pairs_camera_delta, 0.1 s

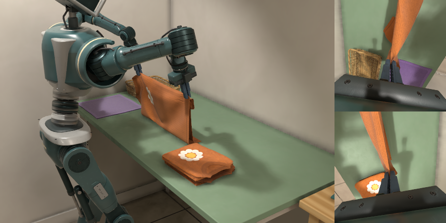R 84 -70 1689, 23 84 49, 81 -45 38, 4. L -142 -197 2024, 24 84 49, -81 45 -38, 4. Base. Camera 1579, -1 -93 -36

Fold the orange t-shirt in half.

R: position x=+0 y=+0 z=+0 grip=+1 | L: position x=+0 y=+0 z=+0 rotation rx=-0.1 ry=-0.1 rz=+0.0 grip=-4 | base forward=+0 left=+0 turn_left=+0.0
